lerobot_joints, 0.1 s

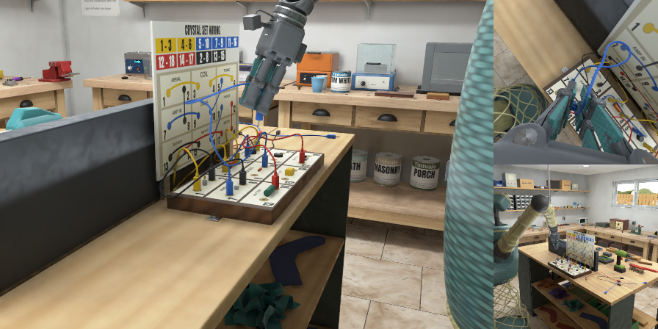R joints 149 34 44 131 -61 -39 19, 569 -38 1090, 22 31 -93, 79 -61 -1, 11. Torso joints 604. Base. Camera 51 684 1219, 57 -77 -27, -80 -60 2
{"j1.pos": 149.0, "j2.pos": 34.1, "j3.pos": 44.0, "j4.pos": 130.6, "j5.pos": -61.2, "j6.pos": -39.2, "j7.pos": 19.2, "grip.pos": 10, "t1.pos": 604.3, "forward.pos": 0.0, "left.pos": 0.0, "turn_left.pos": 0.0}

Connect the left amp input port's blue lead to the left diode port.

{"j1.pos": 152.1, "j2.pos": 36.3, "j3.pos": 38.3, "j4.pos": 130.4, "j5.pos": -63.7, "j6.pos": -39.7, "j7.pos": 23.9, "grip.pos": 2, "t1.pos": 604.2, "forward.pos": 0.0, "left.pos": 0.0, "turn_left.pos": 0.0}
